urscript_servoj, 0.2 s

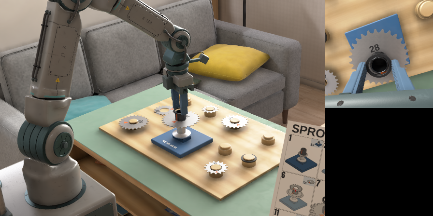R joints -17 18 -23 113 9 50 4, 501 -18 137, 2 0 -100, -24 -97 0, 42. Torso joints 530. Base. Camera -430 -1121 850, 55 71 -44, 77 -64 -6
servoj([-0.3017, 0.3066, -0.4038, 1.9752, 0.1548, 0.8726, 0.0627])
rq_move(157)
set_torso([0.530])
set_base([0.000, 0.000, 0.0000])

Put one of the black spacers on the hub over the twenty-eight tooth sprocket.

servoj([-0.3005, 0.3083, -0.4027, 1.9831, 0.1567, 0.8636, 0.0607])
rq_move(180)
set_base([0.000, 0.000, -0.0001])
